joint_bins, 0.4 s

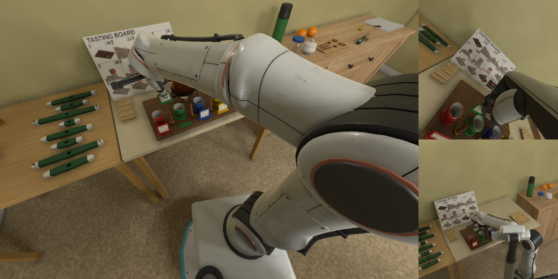R joints -32 -8 115 -47 41 30, 568 235 185, 18 -9 -98, 96 21 16, 0, tips 21 57 177, 23 75 178, 9 64 89, -14 61 79, -31 60 72. Torso joints 358. Base. Camera 12 145 614, 57 -10 -82, -17 -99 0

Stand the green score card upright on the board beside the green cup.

139 95 171 125 114 127 0 128 128 128 128 128 128 128 128 128 128 128 128 128 128 128 128 128 128 128
